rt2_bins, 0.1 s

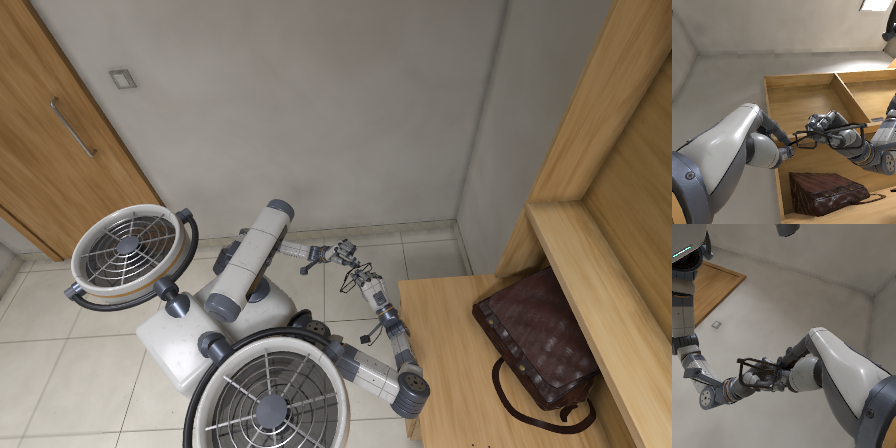R 334 -83 172, 27 93 -25, 7 25 97, 0, tips 15 42 123, 23 49 125, 6 48 125, -10 43 56, -22 42 51. L 379 -45 159, 12 -99 -2, -16 0 -99, 0, tips 15 -38 125, 17 -54 126, 6 -44 70, -10 -40 62, -21 -39 56. Camera -115 -557 1226, 41 49 -77, 69 -72 -9

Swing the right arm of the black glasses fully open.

0 128 128 128 128 128 128 255 128 128 128 128 128 128 128 128 128 128 128 128 128 128 128 128 129 128 128 129 129 255 128 128 128 128 128 128 128 128 128 128 128 128 128 128 128
